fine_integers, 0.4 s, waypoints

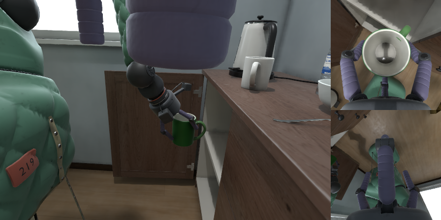R 394 -252 928, 0 0 -100, 0 -100 0, 102. L 483 258 655, 53 31 -79, 78 -55 31, 92. Camera 444 -308 931, -4 94 -35, 100 5 3
39411,-25219,92753,-31415,1,28,10193,48309,25793,65494,-25721,-14864,-10198,9206

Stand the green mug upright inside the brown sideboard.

39406,-25224,92732,-31419,1,23,10197,50842,28570,55299,-25887,-14690,-10268,8233
